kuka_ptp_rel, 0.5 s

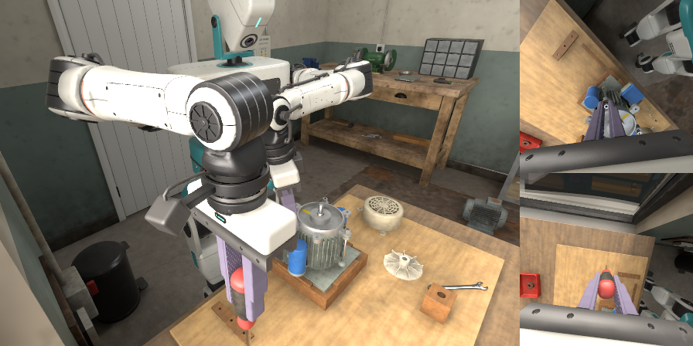R joints 118 33 -118 59 -64 92 101, 580 -302 260, 0 0 -100, -98 -17 0, 28. L joints 102 -10 -94 73 99 -99 146, 417 -78 186, 6 20 -98, -89 45 4, 10. Torso joints 388. Base. Camera 806 -425 597, -72 49 -49, 57 82 -2

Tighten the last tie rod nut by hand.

R: GRIP(0.3)
L: PTP_REL {A1 -1.12, A2 0.03, A3 1.25, A4 -0.23, A5 -1.33, A6 -1.09, A7 -58.93}
L: GRIP(8.7)
